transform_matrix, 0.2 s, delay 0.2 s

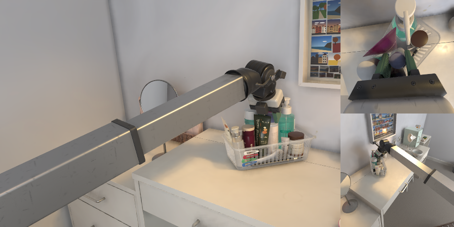R 990 720 152, 33 38 -87, 75 -67 -1, 35. Camera 629 -245 509, 3 95 -31, 99 -7 -10
matrix: 0.579 0.747 0.327 0.990 0.644 -0.665 0.378 0.720 0.500 -0.008 -0.866 0.152; gripper: 0.035

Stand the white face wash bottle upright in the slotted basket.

matrix: 0.580 0.746 0.326 0.991 0.644 -0.666 0.377 0.720 0.498 -0.009 -0.867 0.151; gripper: 0.050
